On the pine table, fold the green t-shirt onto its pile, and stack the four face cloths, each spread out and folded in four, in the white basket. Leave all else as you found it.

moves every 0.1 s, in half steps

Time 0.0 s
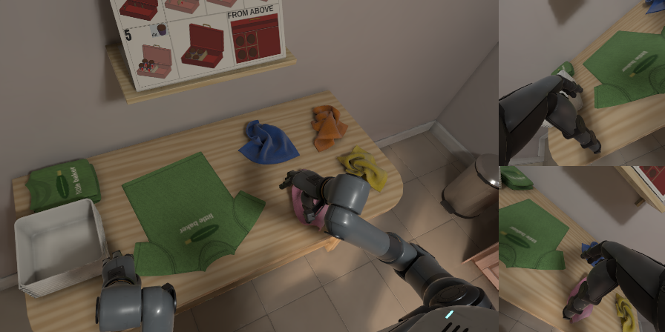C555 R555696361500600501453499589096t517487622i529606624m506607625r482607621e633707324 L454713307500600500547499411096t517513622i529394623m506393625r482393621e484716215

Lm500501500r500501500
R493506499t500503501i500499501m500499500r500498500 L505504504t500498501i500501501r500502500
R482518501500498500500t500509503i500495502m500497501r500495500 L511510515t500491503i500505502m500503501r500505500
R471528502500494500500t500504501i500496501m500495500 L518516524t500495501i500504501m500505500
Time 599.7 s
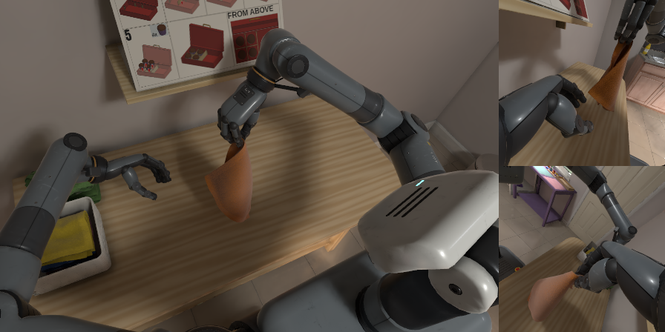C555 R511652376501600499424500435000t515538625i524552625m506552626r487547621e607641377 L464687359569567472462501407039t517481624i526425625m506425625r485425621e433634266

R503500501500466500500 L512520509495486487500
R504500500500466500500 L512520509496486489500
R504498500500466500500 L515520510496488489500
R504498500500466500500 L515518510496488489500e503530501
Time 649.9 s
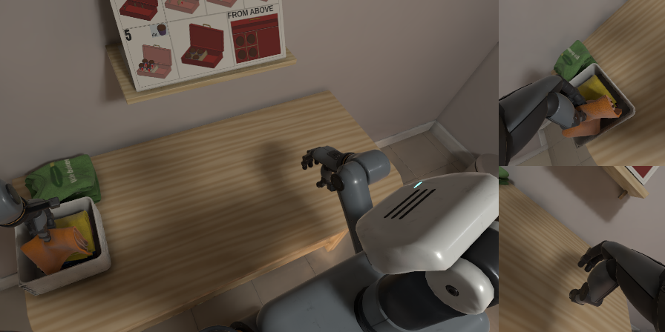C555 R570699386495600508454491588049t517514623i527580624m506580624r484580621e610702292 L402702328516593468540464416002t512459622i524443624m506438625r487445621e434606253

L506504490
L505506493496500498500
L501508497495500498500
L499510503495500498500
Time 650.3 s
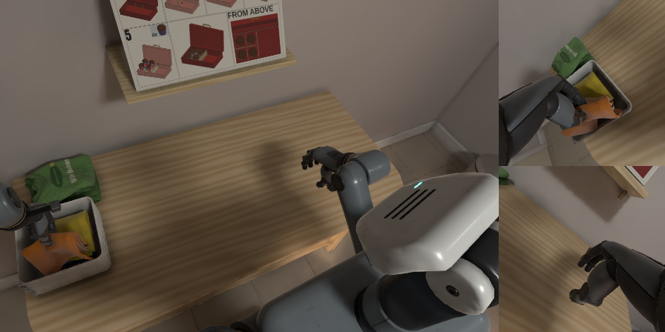C555 R570699386495600508454491588049t517514623i527580624m506580624r484580621e610702292 L403703327516593466540462416002t512459622i524443624m506438625r487445621e434606253

L499514507e496514514
L495516507497500499500
L496516505497500499500
L497512506
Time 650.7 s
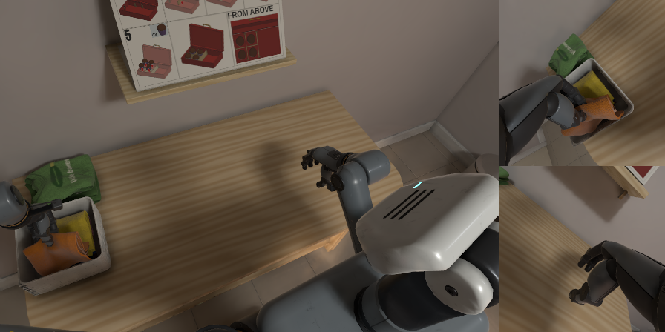C555 R570699386495600508454491588049t517514623i527580624m506580624r484580621e610702292 L402706328517591463539460417002t512459622i524443624m506438625r487445621e433609256

hold
hold
hold
hold
hold
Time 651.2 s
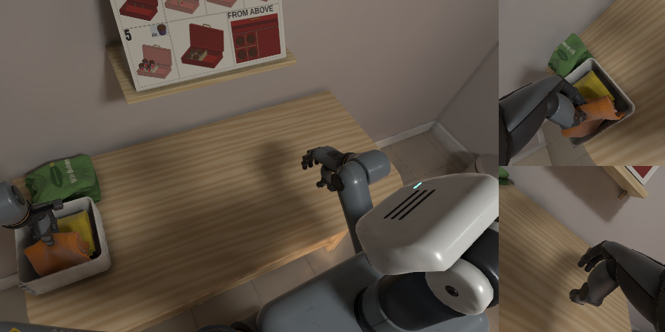C555 R570699386495600508454491588049t517514623i527580624m506580624r484580621e610702292 L402707328517592463539460417002t512459622i524443624m506438625r487445621e433609256

L500492500499500498500
L502484499
L502474499497502499500
L502470499497504499500
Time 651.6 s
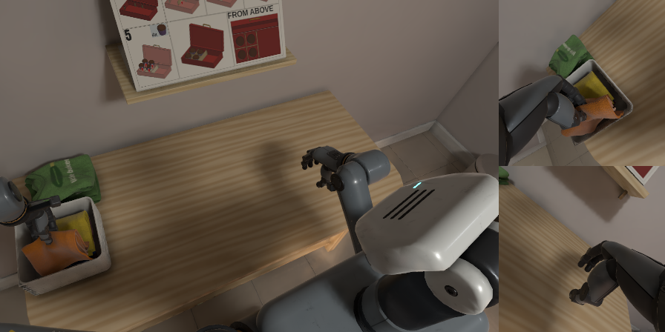C555 R570699386495600508454491588049t517514623i527580624m506580624r484580621e610702292 L402703328517591462538459417002t512459622i524443624m506438625r487445621e434608256

L502468499497504499500
L502470496497504499500
L502470499499504498500
L502474496499504498500
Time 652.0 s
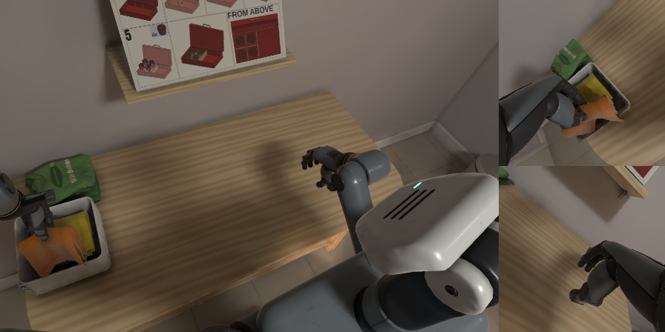C555 R570699386495600508454491588049t517514623i527580624m506580624r484580621e610702292 L402697328517591461535458417002t512459622i524443624m506438625r487445621e434606254

L503478494497504499500
L506480490497506499500
L510482485497506499500
L511484480497504499500
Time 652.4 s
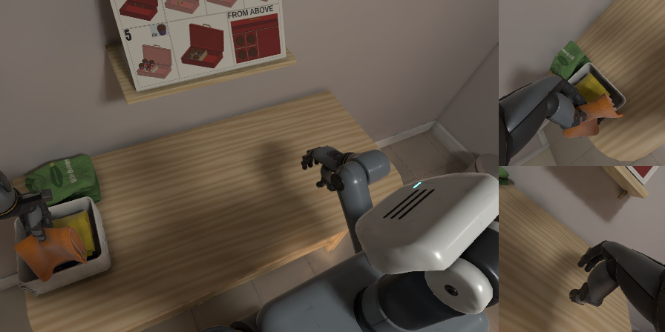C555 R570699386495600508454491588049t517514623i527580624m506580624r484580621e610702292 L404693325516590459532456416002t512459622i524443624m506438625r487445621e435605251

L514486476499504498500
L515488473499504498500
L515490473498504501500
L515494473
